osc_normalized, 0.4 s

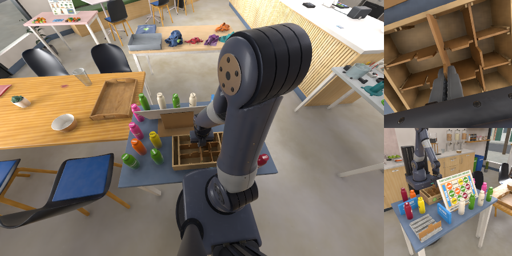R 307 67 959, 0 0 -100, -2 -100 0, 3. Base. Head -6 57. Camera 9 146 1602, 54 -6 -84, -11 -99 0

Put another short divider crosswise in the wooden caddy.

[-0.004, 0.001, -0.197, 0.000, 0.000, 0.000, 0.99, 0.000, 0.000, 0.000, 0.000, 0.000]
